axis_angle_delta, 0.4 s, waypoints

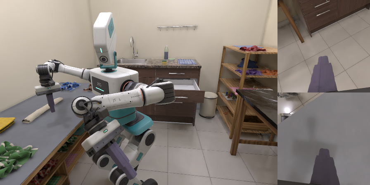R 403 -166 893, 0 0 -100, 100 -3 0, 0. L 386 595 939, -20 67 -71, 96 28 -1, 0. Base. Camera 623 906 1351, -62 -70 -35, -74 67 -2

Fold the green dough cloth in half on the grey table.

right position: 0.0 -0.1 0.0; rotation: 0.76 -0.65 0.01 0.2
left position: 0.1 -0.2 0.1; rotation: 0.77 0.51 0.38 0.2; gripper: 0.0
base: 0.0 0.0 3.7
